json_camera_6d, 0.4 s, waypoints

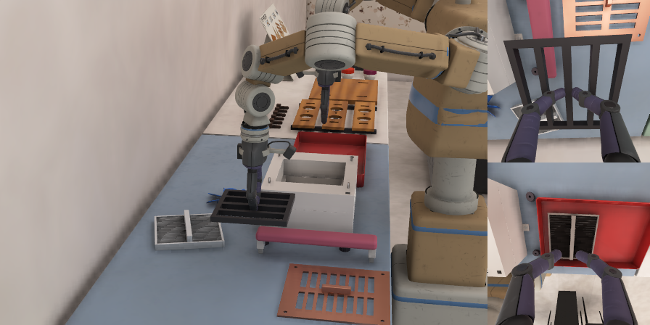R 229 -131 2153, 0 94 35, 16 -34 93, 22, tips 0 -20 146, 0 19 146. L 23 88 1641, 0 94 35, -17 35 -92, 6, tips 0 12 145, 0 -11 146. Base. Camera 1576, 0 -94 -35
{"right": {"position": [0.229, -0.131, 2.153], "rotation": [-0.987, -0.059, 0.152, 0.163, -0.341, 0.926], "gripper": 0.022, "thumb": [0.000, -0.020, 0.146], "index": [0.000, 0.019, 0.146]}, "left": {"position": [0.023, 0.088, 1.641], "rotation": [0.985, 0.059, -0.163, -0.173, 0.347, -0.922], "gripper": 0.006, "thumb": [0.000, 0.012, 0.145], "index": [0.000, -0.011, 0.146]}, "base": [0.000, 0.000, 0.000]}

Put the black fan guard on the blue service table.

{"right": {"position": [0.228, -0.131, 2.153], "rotation": [-0.984, -0.059, 0.167, 0.177, -0.342, 0.923], "gripper": 0.023, "thumb": [0.000, -0.020, 0.146], "index": [0.000, 0.019, 0.146]}, "left": {"position": [-0.007, 0.174, 1.609], "rotation": [0.983, 0.066, -0.169, -0.182, 0.341, -0.923], "gripper": 0.000, "thumb": [0.000, -0.003, 0.138], "index": [0.000, 0.012, 0.134]}, "base": [0.000, 0.000, 0.001]}
